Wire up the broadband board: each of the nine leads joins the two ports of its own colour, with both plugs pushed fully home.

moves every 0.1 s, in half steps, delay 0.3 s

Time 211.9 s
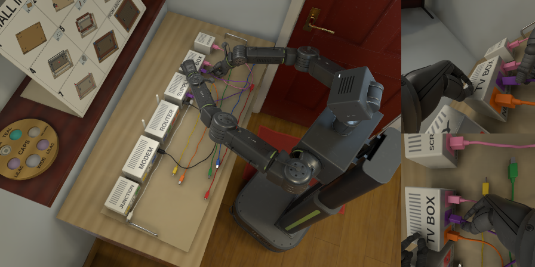C565 R517832488412542476528585545000t513530605i514549606m506536562r492533556l482533550e622787473 L493823486487588546525548416000t514463600i513449606m505464562r492466556l482467550e523768381

Rt501512496i502488496m500500499r500500498l500500498
R496500502t502518493i503483493m500500497 L504526498t501543505
R494496504t502518493i503482493r500500497
R490494505m500500497l500500498
R488494507m500500497r500500498 L504528498t502543505
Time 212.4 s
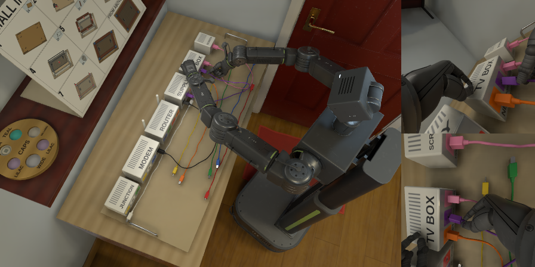C565 R517832488412542476528585545000t512532605i514546606m506536561r492533554l482533549e622787473 L493823486487588546525548416000t514462599i513449606m505464562r492466556l482467550e524768381

R484494507r500500498l501500498 L504530498
R482496507m500500497r500500498l501501498 L504532498
R480496505
R478498505m500500497r500500498l500500498 L502534500t503544505
R476498505 L502534500
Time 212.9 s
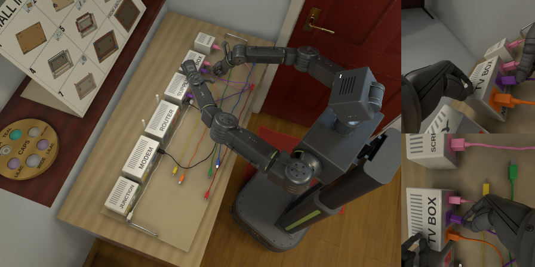C565 R517832488413542476528585545000t510534604i515547606m506536556r492533551l483534546e620786473 L493823486487588546525548416000t514462599i513449606m505464562r492466556l482467550e524768381

R472498506 Lt504544505
R472498506m500501499r500501498l500501499 L502534500t505545505
hold
R482498501
R490500499 L502530500t503535507i500502499
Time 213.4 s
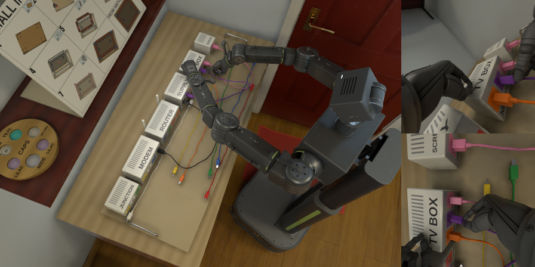C565 R516832489413543476529585545000t510534604i515547606m506537553r492533549l482534544e619786472 L493823486486588546525548416000t513460599i513449606m505464562r492466556l482467550e524769381

R494500498 L502528500t500516506i501507498m500500499r500500499l500500499
R494502498 Lt500507504i502513495m501500497r500500497l500500498
Rr500501499l500500499 Lt500507504
Lt500505503i502514495m500500497l501500498
R492500498 Lt500506503m500500497r500500498l501500498
